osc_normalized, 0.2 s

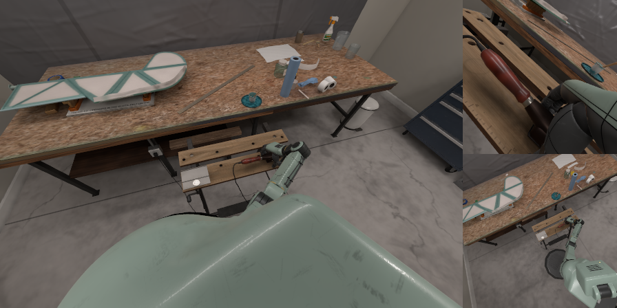R 283 -580 770, 4 5 -100, 97 -25 3, 84, tips 19 5 149, 27 108 150, 5 108 150, -16 108 145. Base. Head -45 56. Camera 80 -51 1597, 39 -40 -83, -71 -70 0

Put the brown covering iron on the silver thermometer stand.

[0.014, -0.007, 0.006, 0.000, 0.000, 0.000, -0.28, 0.000, 0.018, 0.000, 0.000, -0.020, 0.000, 0.000, -0.012, 0.000, 0.000, -0.022, 0.000, 0.000, 0.000, 0.000, 0.000, 0.000]
